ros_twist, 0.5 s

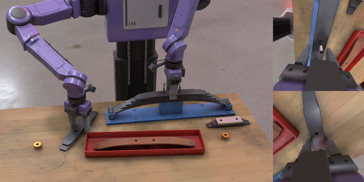R 413 -322 22, -1 0 -100, -55 -83 0, 52. L 372 60 112, 0 0 -100, 100 -5 0, 54. Base. Camera 1517 -308 894, -82 16 -55, 19 98 0

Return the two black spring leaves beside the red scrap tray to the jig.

right_twist: {linear: {x: 0.000, y: 0.000, z: 0.014}, angular: {x: 0.00, y: 0.00, z: 0.00}}
right_gripper: {position: 0.030}
left_twist: {linear: {x: 0.001, y: -0.001, z: 0.012}, angular: {x: 0.00, y: 0.00, z: 0.00}}
left_gripper: {position: 0.054}
cmd_vel: {linear: {x: 0.000, y: 0.000}, angular: {z: 0.000}}
